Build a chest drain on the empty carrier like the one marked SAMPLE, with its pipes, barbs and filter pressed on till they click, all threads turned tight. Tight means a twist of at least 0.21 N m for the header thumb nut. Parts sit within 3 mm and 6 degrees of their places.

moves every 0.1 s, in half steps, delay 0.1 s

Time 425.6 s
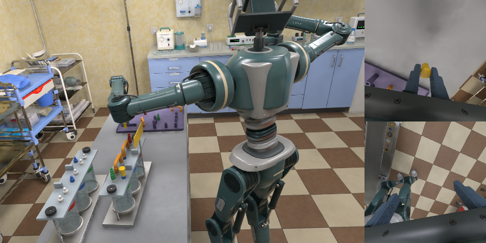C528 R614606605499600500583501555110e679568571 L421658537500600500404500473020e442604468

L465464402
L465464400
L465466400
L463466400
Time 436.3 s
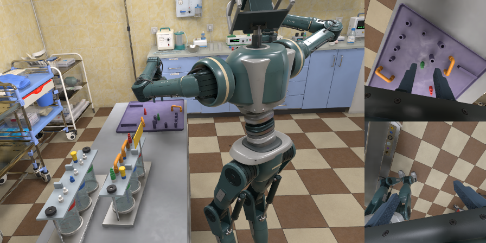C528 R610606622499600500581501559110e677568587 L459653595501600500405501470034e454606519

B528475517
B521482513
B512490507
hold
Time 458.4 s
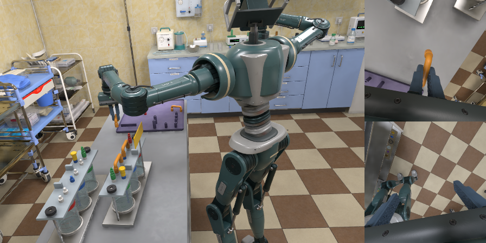C528 R605606638499600500578501563110e673568610 L418639513500600500401500485010e459588451

L479476396500506500500
L477476396500506500500
L479476396498506500500
L479478396498506500500
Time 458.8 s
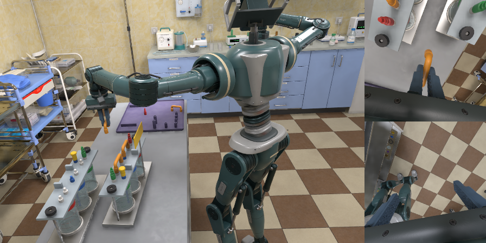C528 R605606638499600500578501563110e673568610 L414634493500600500401500489010e467578443

L479480396500506500500
L479480396500506500500
L479482394500506500500
L479484394500506500500
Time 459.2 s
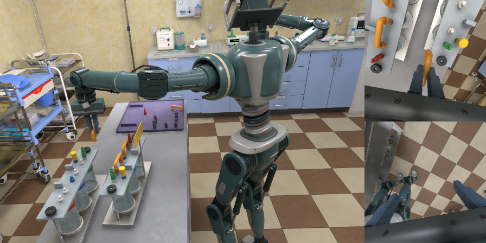C528 R605606638499600500578501563110e673568610 L410629470500600500400500493010e476571437

L479486394e514500490
L479490394498504502500
L479496394498506502500
L479500394498506500500
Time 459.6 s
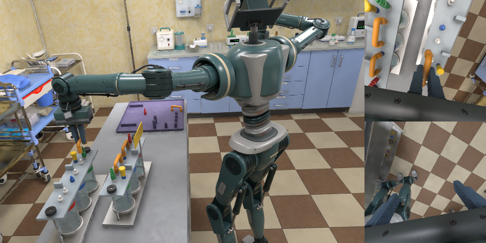C528 R605606638499600500578501563110e673568610 L405626443500600500400500498010e479570435

L479512398
L479530402498504500500
L484542422
L490548454
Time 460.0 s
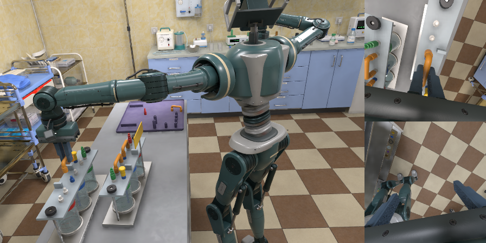C528 R605606638499600500578501563110e673568610 L401630424501600500400501500010e475573436

L494540480
hold
hold
hold
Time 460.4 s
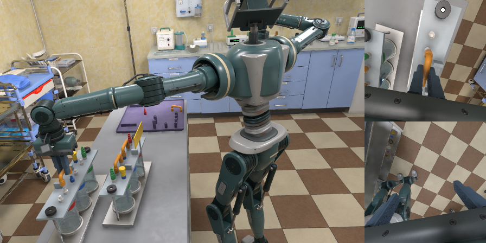C528 R605606638499600500578501563110e673568610 L400637420500600499400500500010e473577438

hold
L500504500
L500508500
L500510502502502502500
L500512502
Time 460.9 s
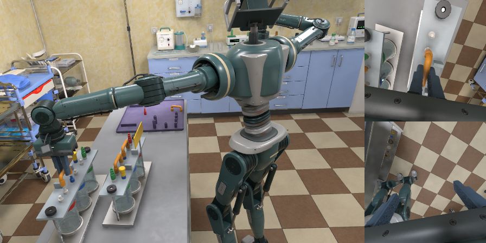C528 R605606638499600500578501563110e673568610 L400638420500600499400500500010e473577438

L500512500
L500512500
L500512500
L498510502
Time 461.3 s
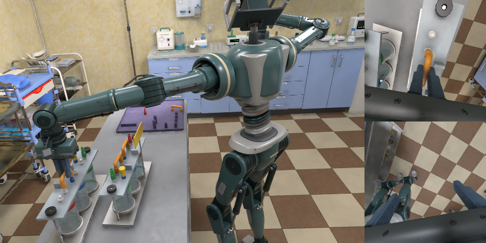C528 R605606638499600500578501563110e673568610 L400640420500600500400500501010e473577438

L498510502
L500510500
L500510500
hold
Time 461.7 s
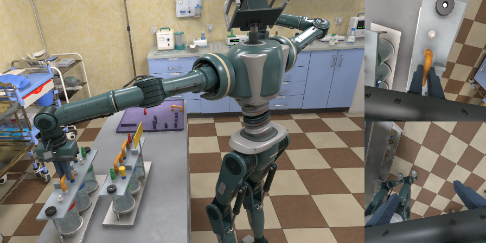C528 R605606638499600500578501563110e673568610 L400642420499600500400499501010e472578438

L500508500
hold
hold
L500514498498500500500
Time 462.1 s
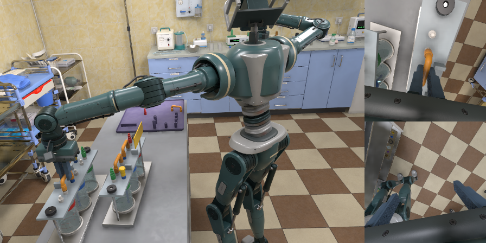C528 R606606638499600500578501563110e673568610 L400642420499600501400499501010e472578438

L500520498
L500528500
L498534500
L498536502
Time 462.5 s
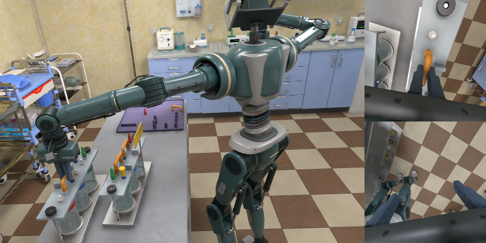C528 R606606639499600499578501563110e673568610 L400643420497600500400497501010e473578437

L498534502
L498522502
L498512502
L498510502
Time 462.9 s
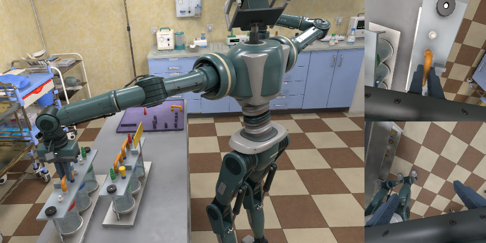C528 R606606639499600499578501563110e673568610 L400643420498600500400498500010e473578437

hold
hold
L500504500
L500498500
hold
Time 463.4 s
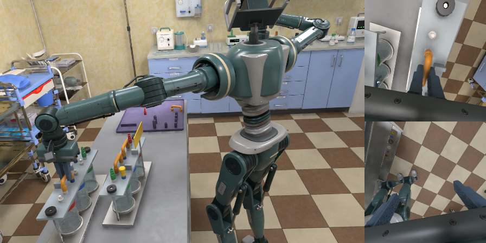C528 R605606638499600500578501563110e673568610 L400642420499600500400499501010e473578438

L500498502
hold
hold
L500498500
hold
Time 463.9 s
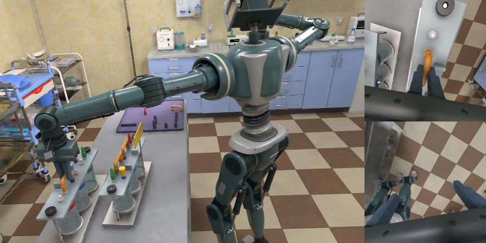C528 R605606638499600500578501563110e673568610 L400642420499600500400499501010e473577438

hold
hold
L500500500500500500518
hold
hold
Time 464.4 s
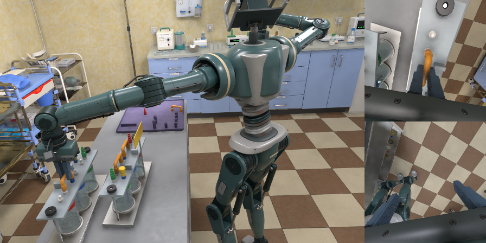C528 R605606638499600500578501563110e673568610 L400642420499600500400499501018e473577438

hold
L500498500
L500480500
L500466500
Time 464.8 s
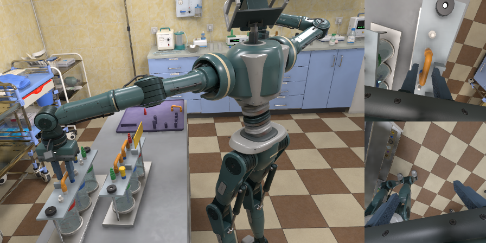C528 R605606638499600500578501563110e673568610 L400642420499600500400499501028e473577438

L502474498
L500492500
hold
hold
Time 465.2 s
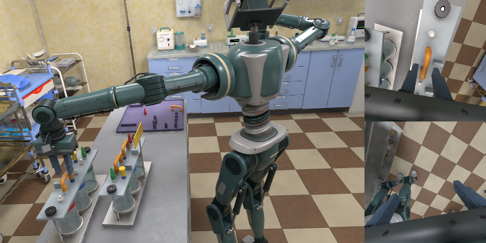C528 R606606638499600500578501563110e673568610 L400637420499600500400499501028e473576437

L500500500500500500472
hold
hold
hold
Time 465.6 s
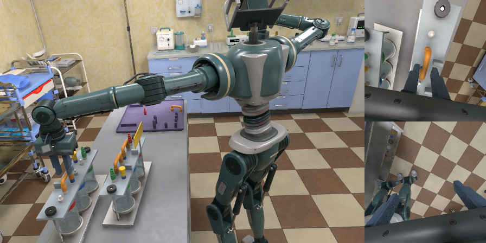C528 R605606638499600500578501563110e673568610 L400637420499600500400499501019e473576437

hold
hold
L500502500
L500512500
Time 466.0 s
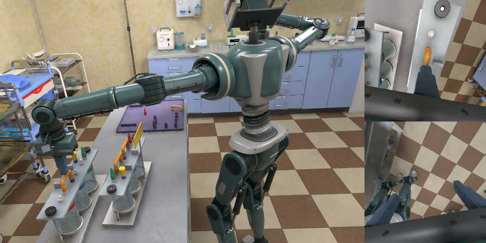C528 R605606638499600500578501563110e673568610 L400637420499600500400499501000e473576437

L500522500e496512498
L500522502e498516496
L500526502e496508500
Le494504502
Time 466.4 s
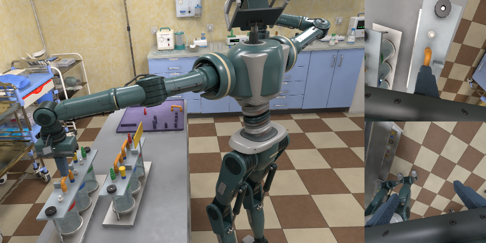C528 R606606639499600499578501563110e673568610 L400638420498600500400498501000e473577437

hold
L498528502
hold
hold
L498530502
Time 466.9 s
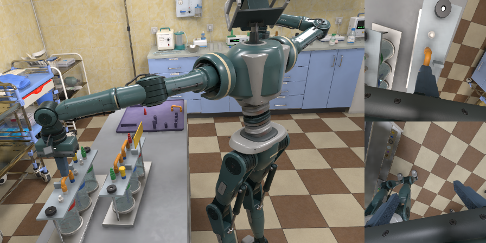C528 R606606639499600499578501563110e673568610 L400638420497600499400497500000e473577437

L498534502
hold
hold
hold
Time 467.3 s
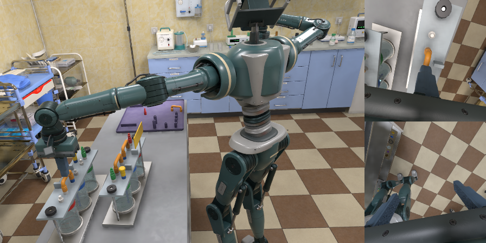C528 R606606639499600499578501563110e673568610 L400638420497600499400497500000e474577437

L498538502
L498540502
L498540502
hold
hold
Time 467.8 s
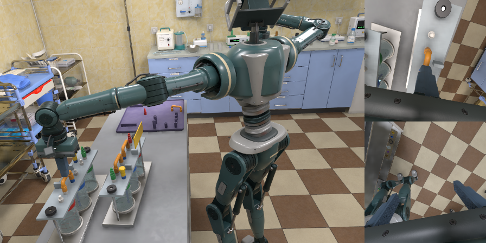C528 R606607639499600499578501563110e673568610 L400638420497600499400497500000e474577437

L498534504502502490500
L496528504502504488500
hold
hold
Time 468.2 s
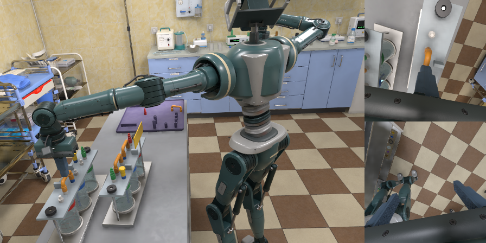C528 R606606639499600499578501563110e673568610 L400638420500600499400500501000e472578438

hold
hold
L496506496500500500500
hold
hold
